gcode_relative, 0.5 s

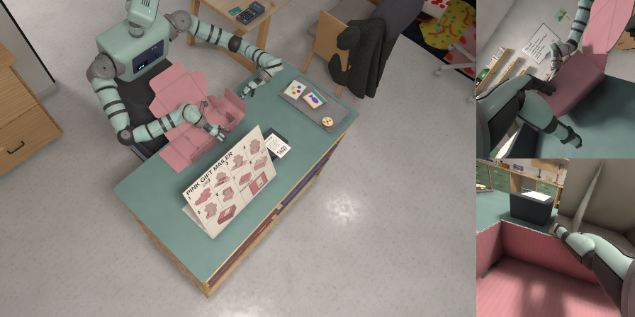R 612 9 846, 17 49 -86, 98 -18 9, 0, tips 54 80 67, 19 68 88, 4 71 94. L 577 226 906, -1 -49 -87, 3 87 -49, 81, tips 13 11 103, 17 -87 105, 4 -88 105. Base. Camera 1203 -600 2239, -28 36 -89, 73 68 5

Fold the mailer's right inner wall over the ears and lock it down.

T1 M100 (middle) 0.0 0.1 -1.1
T2 G91 G1 X-14.1 Y-28.7 Z11.4 A0.3 B-0.3 C0.4 S63.5
T2 M100 (thumb) 0.1 -9.8 1.0
T2 M100 (index) 0.5 13.4 2.2
T2 M100 (middle) -0.3 14.2 0.5
